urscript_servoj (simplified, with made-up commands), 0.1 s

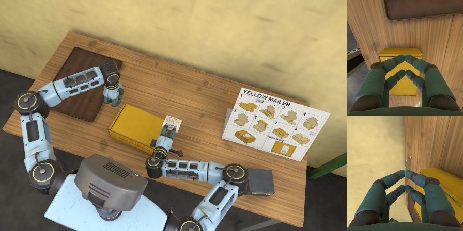R joints 79 28 -110 127 -3 -95 -74, 487 -40 976, 94 5 -33, -33 -2 -95, 0, tips 19 -5 131, 19 6 130, -19 5 130, -19 -6 130. L joints 88 50 -84 92 89 -95 -139, 514 244 986, 0 0 -100, 100 -3 0, 0, tips 19 6 131, 19 -7 131, -19 -6 130, -19 7 130. Torso joints 700. Base. Camera -40 -135 2085, 47 8 -88, 36 -93 10
right: servoj([1.3745, 0.4933, -1.9151, 2.2169, -0.0480, -1.6639, -1.2899])
right: rq_move(255)
right: set_thumb([0.019, -0.005, 0.131])
right: set_index([0.019, 0.006, 0.130])
right: set_middle([-0.019, 0.005, 0.130])
right: set_ring([-0.019, -0.006, 0.130])
left: servoj([1.5317, 0.8699, -1.4614, 1.6128, 1.5476, -1.6507, -2.4266])
left: rq_move(255)
left: set_thumb([0.019, 0.006, 0.131])
left: set_index([0.019, -0.007, 0.131])
left: set_middle([-0.019, -0.006, 0.130])
left: set_ring([-0.019, 0.007, 0.130])
set_torso([0.700])
set_base([0.000, 0.000, 0.0000])

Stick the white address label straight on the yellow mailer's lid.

right: servoj([1.3070, 0.1507, -1.8221, 1.9979, 0.0362, -1.8192, -1.3157])
right: set_thumb([0.019, 0.005, 0.126])
right: set_index([0.018, -0.008, 0.123])
right: set_middle([-0.020, -0.008, 0.123])
right: set_ring([-0.020, 0.009, 0.122])
left: servoj([1.5319, 0.8713, -1.4607, 1.6144, 1.5488, -1.6507, -2.4263])
left: set_thumb([0.019, 0.003, 0.130])
left: set_index([0.019, -0.003, 0.129])
left: set_middle([-0.019, -0.003, 0.129])
left: set_ring([-0.019, 0.004, 0.129])
set_base([0.000, 0.000, 0.0002])
